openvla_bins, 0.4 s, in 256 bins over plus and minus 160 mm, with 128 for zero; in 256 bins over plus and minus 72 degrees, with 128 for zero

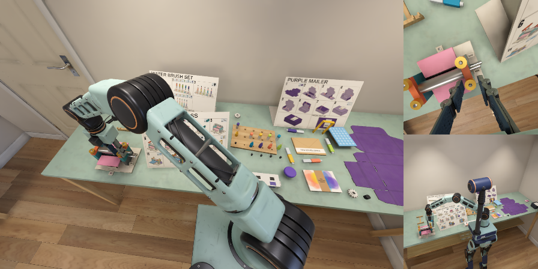R -396 83 715, 0 60 80, 98 18 -13, 35. Base. Head 6 53. Camera 754, 0 -60 -80

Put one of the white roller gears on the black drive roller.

129 126 124 128 128 128 66 128 128 128 128 128
